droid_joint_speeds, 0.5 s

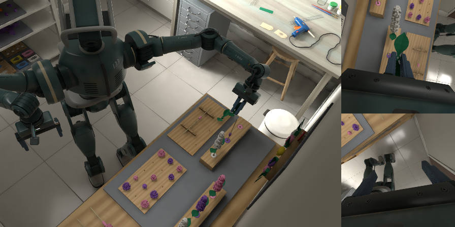R joints -2 122 30 117 -49 97 -141, 313 -314 385, 0 0 -100, 0 -100 0, 110. L joints 112 71 -105 66 -56 91 -76, 489 459 279, 15 -49 -86, -96 -29 0, 12. Torso joints 379. Base. Camera 980 -279 1369, -46 35 -82, 51 85 8

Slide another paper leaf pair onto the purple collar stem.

[0.00, 0.00, 0.00, 0.00, 0.00, 0.00, 0.00, 0.00, -0.16, -0.13, 0.01, -0.18, 0.03, -0.10, -0.10, 0.91, 0.000, 0.000, 0.000, 0.000]
